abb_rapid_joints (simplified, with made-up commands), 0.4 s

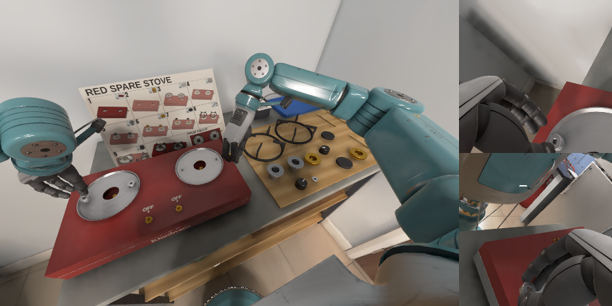R joints 95 47 -75 97 121 -87 -69, 453 -169 949, 0 0 -100, -51 86 0, 12, tips 15 32 124, 24 59 126, 6 59 125. L joints 125 37 -113 114 79 -103 139, 501 239 946, 0 0 -100, -40 -92 0, 22, tips 15 -29 124, 24 -65 126, 6 -66 125. Torso joints 220. Base. Head -23 46. Camera 180 -31 1275, 64 -27 -72, -39 -92 0
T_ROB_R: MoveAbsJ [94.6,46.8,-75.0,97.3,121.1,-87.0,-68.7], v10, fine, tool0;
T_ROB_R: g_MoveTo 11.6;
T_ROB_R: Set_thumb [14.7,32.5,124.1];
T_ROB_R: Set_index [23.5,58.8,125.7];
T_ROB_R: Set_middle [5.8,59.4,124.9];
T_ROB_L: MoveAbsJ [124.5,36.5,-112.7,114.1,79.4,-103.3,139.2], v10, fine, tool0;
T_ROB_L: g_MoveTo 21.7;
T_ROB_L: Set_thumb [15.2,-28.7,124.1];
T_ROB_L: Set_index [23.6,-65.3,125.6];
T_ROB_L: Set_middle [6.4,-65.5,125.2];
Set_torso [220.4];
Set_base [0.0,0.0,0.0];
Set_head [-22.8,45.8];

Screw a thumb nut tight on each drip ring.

T_ROB_R: MoveAbsJ [96.9,26.3,-76.8,81.0,119.4,-89.6,-72.9], v300, fine, tool0;
T_ROB_R: g_MoveTo 0.0;
T_ROB_R: Set_thumb [14.9,40.7,121.8];
T_ROB_R: Set_index [22.7,54.7,124.2];
T_ROB_R: Set_middle [5.8,56.0,123.9];
T_ROB_L: MoveAbsJ [124.3,36.6,-112.8,114.1,79.3,-103.1,139.1], v10, fine, tool0;
T_ROB_L: g_MoveTo 22.0;
T_ROB_L: Set_thumb [15.2,-28.6,124.1];
T_ROB_L: Set_index [23.6,-65.3,124.9];
T_ROB_L: Set_middle [6.4,-65.9,124.9];
Set_torso [221.6];
Set_base [0.0,-0.1,0.0];
Set_head [-22.7,45.8];
